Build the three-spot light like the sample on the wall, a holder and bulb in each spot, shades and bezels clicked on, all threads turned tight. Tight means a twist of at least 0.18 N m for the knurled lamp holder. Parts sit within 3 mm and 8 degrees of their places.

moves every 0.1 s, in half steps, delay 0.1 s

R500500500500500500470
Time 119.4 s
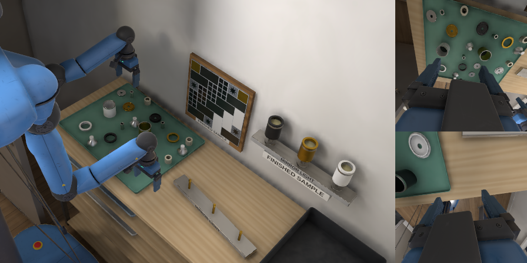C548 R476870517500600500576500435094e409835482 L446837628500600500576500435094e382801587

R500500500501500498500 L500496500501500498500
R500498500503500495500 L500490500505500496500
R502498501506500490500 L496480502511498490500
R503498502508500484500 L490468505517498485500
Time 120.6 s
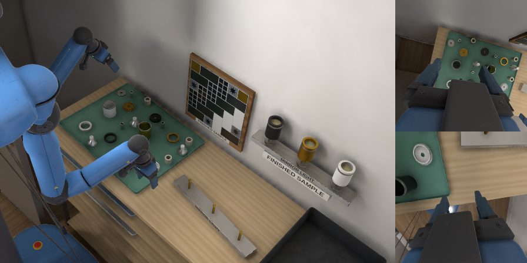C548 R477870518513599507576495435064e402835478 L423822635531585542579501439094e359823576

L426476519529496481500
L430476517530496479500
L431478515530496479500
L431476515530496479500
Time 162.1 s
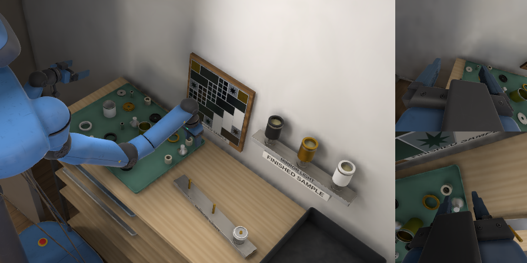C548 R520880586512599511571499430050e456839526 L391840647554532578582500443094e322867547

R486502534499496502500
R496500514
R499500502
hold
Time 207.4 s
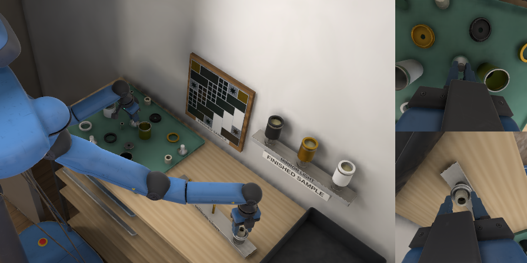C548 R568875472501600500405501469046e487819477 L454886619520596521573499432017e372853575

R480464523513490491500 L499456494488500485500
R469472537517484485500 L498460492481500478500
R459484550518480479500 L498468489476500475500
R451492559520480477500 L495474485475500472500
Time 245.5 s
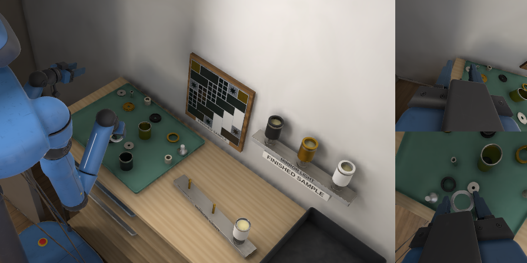C548 R441871578507588548599499487056e411867491 L392840647554532578582500443042e323867548

R590488434508522491500
R591486432509524489500
R592486431506524490500
R592486431504522491500
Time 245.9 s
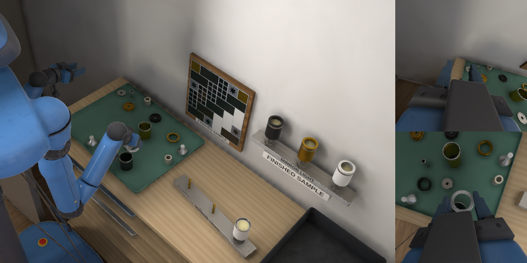C548 R461868563520584551595495471056e409867484 L392840647554532578582500443042e323867548

R592486431504522491500
R592486431503524492500
R590486430500524493500
R590488430499522494500
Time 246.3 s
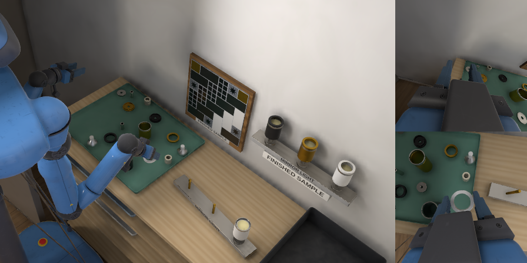C548 R480865547533581549589491455056e409867483 L392840647554532578582500443042e323867548

R591488428498522496500
R591486428498524496500
R590488430498524499500
R589488429498522499500
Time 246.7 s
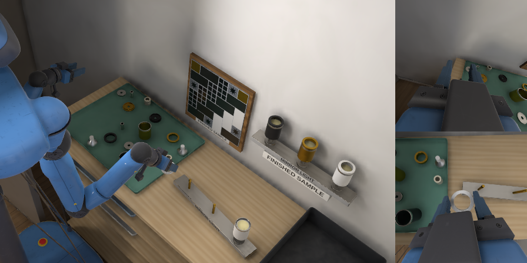C548 R500862532543580542580488441056e417867486 L392840647554532578582500443042e323867548

R590486427498522499500
R590486427498524499500
R589488429500524500500
R589488429501522503500
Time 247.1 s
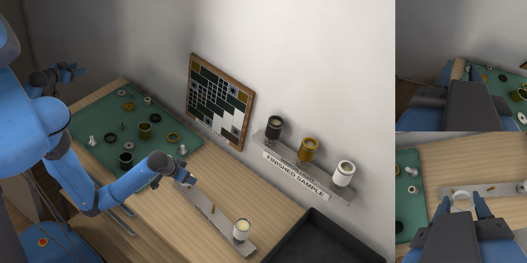C548 R519859516549580534569488428056e430864486 L392840647554532578582500443042e323867548

R586486429500522504500
R586486429498522506500
R584488428500522507500
R583488430501522513500
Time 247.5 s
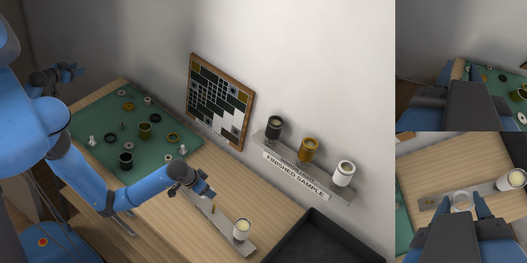C548 R538856500551582525556490418056e446859483 L392840647554532578582500443042e323867548

R580488430502522516500
R580488430501522517500
R579490432499522516500
R573492438500520512500
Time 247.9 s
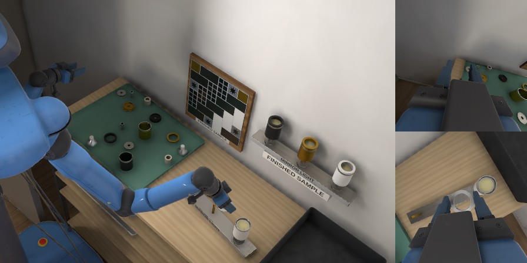C548 R555854484545587519543497410056e463848478 L392840647554532578582500443042e323867548

R560498448501516506500
R540508464501512503500
R521514482499508502500
R508510495
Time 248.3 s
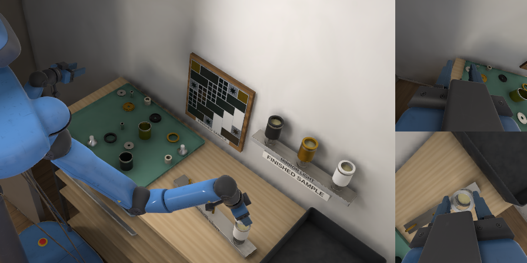C548 R569854473541590514531500405056e474838474 L392840647554532578582500443042e323867548

hold
R500500500
hold
hold
hold
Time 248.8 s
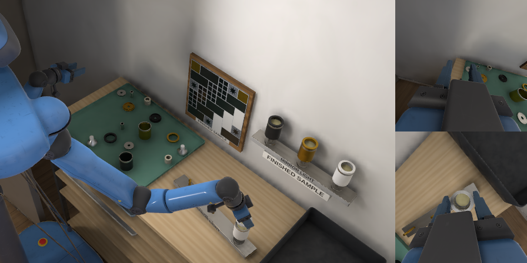C548 R570856472541590513530500405056e474837474 L392840647554532578582500443042e323867548

R499506502
R499512502
R500514500
R500514500
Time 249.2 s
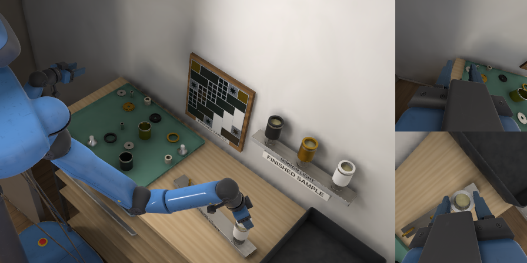C548 R570857472541590513530500405056e473838474 L392840647554532578582500443042e323867548

R500514500
R500510500
R500508500
R498508499
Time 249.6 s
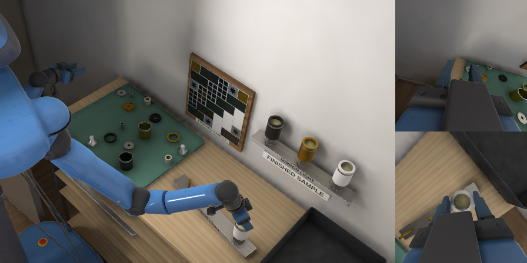C548 R570860472541590513530500405056e473839474 L392840647554532578582500443042e323867548

R498506499
R500506500
hold
hold
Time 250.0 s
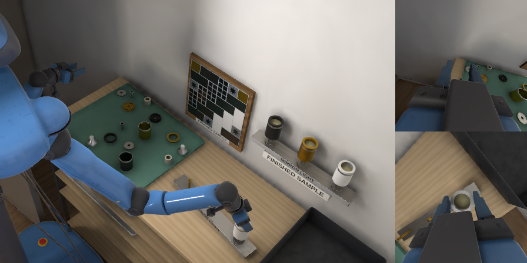C548 R570862472541590513530500405056e472839474 L392840647554532578582500443042e323867548

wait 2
R500510500
R500520500
R500530500
R500540500
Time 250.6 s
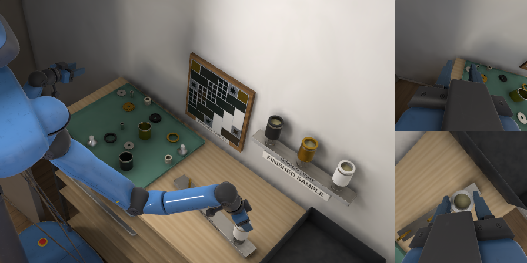C548 R570862472543590513530500405056e472840474 L391840647554532578582500443042e323867548

hold
R500540500
hold
R500540500
R500538500
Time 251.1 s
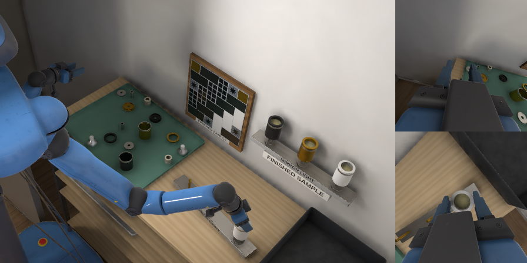C548 R570862472544589513530499405056e471840474 L391840648554532578582499443042e322867547

R500528500
R500518500
R500508500
R500498500
R500496500
